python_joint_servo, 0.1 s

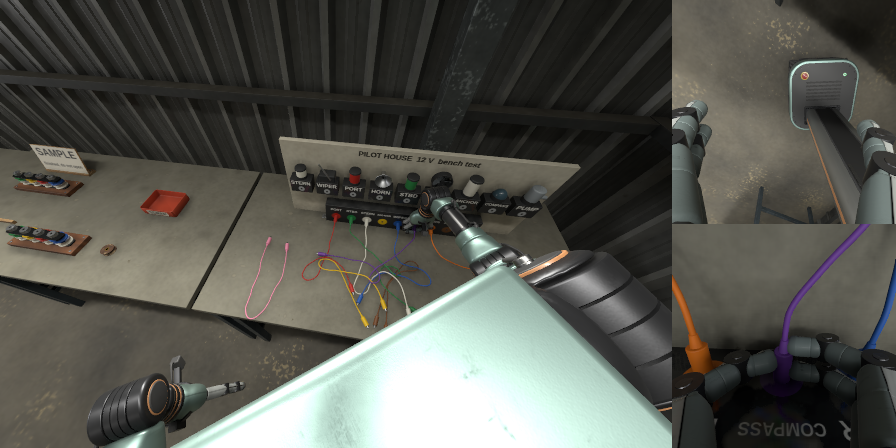R joints 9 38 64 37 -71 -77, 456 -556 34, 12 -6 -99, 48 88 0, 6, tips 0 -13 129, 12 10 131, -12 10 131. L joints -33 7 139 7 -105 91, 232 246 132, 0 -1 -100, -9 -100 1, 126, tips 0 75 145, 12 -74 147, -12 -74 147. Torso joints 906. Base. Head -26 53. Camera 118 -34 798, 54 -26 -80, -44 -90 0
right.servo_j([0.163, 0.671, 1.111, 0.650, -1.241, -1.344])
right.gripper.move(0.006)
right.move_thumb(0.000, -0.013, 0.129)
right.move_index(0.012, 0.010, 0.131)
right.move_middle(-0.012, 0.010, 0.131)
left.servo_j([-0.580, 0.125, 2.419, 0.123, -1.836, 1.585])
left.gripper.move(0.126)
left.move_thumb(0.000, 0.075, 0.145)
left.move_index(0.012, -0.074, 0.147)
left.move_middle(-0.012, -0.074, 0.147)
torso.move(0.906)
base.move(0.000, 0.000, 0.000)
head.move(-0.451, 0.931)

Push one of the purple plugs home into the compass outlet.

right.servo_j([0.160, 0.672, 1.116, 0.650, -1.242, -1.343])
right.gripper.move(0.022)
right.move_thumb(0.000, -0.022, 0.131)
right.move_index(0.012, 0.021, 0.131)
right.move_middle(-0.012, 0.021, 0.131)
left.servo_j([-0.580, 0.127, 2.419, 0.124, -1.835, 1.586])
